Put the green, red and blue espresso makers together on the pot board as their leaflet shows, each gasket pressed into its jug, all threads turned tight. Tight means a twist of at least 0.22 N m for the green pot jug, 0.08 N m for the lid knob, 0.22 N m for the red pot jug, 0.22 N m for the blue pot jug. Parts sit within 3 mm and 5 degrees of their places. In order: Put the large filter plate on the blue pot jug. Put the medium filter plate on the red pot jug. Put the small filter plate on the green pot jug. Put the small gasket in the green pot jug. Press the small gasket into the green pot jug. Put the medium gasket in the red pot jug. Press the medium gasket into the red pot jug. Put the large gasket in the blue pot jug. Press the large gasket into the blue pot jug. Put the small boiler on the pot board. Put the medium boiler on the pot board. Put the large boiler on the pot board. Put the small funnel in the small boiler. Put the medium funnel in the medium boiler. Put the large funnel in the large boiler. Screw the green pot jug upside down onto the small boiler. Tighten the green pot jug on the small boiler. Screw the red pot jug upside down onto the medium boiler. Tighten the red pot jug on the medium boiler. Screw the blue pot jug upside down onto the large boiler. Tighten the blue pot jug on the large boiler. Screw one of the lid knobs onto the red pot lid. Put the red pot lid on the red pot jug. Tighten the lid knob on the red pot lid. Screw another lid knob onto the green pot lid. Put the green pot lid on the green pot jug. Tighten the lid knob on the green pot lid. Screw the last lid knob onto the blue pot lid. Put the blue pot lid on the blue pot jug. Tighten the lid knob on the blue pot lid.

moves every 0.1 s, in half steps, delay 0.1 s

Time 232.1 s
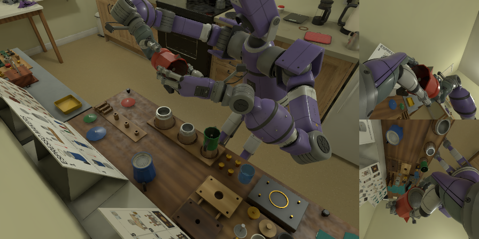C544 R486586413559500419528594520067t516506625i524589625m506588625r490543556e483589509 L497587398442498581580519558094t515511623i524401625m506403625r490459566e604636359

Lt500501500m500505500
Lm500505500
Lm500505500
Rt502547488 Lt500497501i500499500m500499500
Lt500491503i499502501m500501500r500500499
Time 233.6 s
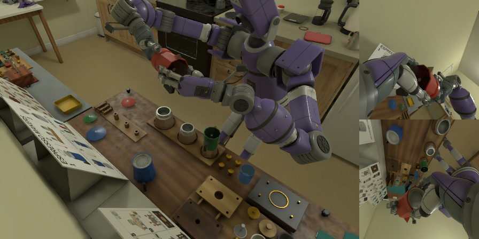C544 R486587413559500419528594520068t515506625i524589625m507588625r490543556e483589509 L497587398441498581579519558079t515502625i524406626m506410625r490459558e604636359

Rt500498500i500501500m500501500 Lt502456496i499521500m499528494r500499499
Rt500498500i500502500m500501500
Rt500495499i500505500m500505500r500499502 Lr499499499
Rt500491499i500510500m500511500r500499505
Rt500494500i499509500m500511500r500499505
Ri500503500m500504500r500499506
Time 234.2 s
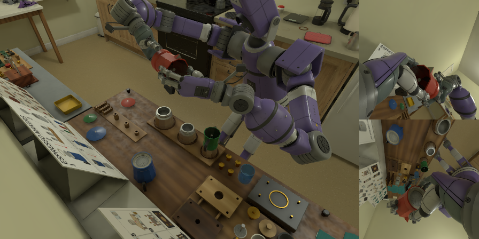C544 R486586413559499419528594520082t515499624i524597625m506596625r490542558e483589509 L497587398441498581579519558074t515498625i523409626m505410625r489457556e604636359

R499500504t500501501i500497500m500498500r500499505 L502502501499500497500
R484500522i500495500m500494500r500499504 L512524502492500482500
R469502544501500504500i500496500 L523546508484498462500
R462506559501500515500i500495501m500496500 L524560521479496452500
R465514562501498526500i500498500r500500501 L519560530476494449500
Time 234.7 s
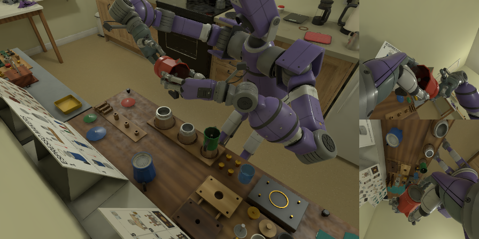C544 R483587418559500419527594520085t515497625i524598625m506597625r490540565e482590512 L499593398442512580581510557074t514498625i523408626m505410625r489457556e608632358

R470524559502496543500 L516564533475492446500
R475530557503494558500 L514564533476490449500
R478534556504490565500e513488558 L513566534475486451500t503460497i499520500m500529494
R481534555507486564500e515490554 L513564536473484452500e444456503
R481534553508482562500 L513564534473482452500e432450512
